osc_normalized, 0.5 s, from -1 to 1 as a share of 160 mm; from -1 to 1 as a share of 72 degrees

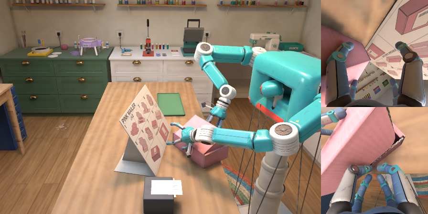R 402 -55 77, 45 20 -87, -81 -31 -49, 19, tips 0 -16 122, 17 0 123, 0 17 123, -17 0 123. L 597 -11 95, 32 -82 -48, 88 45 -18, 124, tips 0 66 123, 65 0 123, 0 -72 121, -66 0 123. Base. Camera 965 1015 773, -24 -87 -43, -97 26 1

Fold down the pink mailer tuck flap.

[0.029, 0.009, 0.013, 0.000, 0.000, 0.000, 0.54, 0.000, 0.000, 0.000, 0.000, 0.000, 0.000, 0.000, 0.000, 0.000, 0.000, 0.000, 0.000, 0.000, 0.000, 0.000, 0.000, 0.000, 0.000, -0.70, 0.000, 0.000, 0.000, 0.008, 0.000, -0.001, 0.000, 0.036, 0.009, 0.000, 0.000, 0.000, 0.000, 0.000, 0.000]
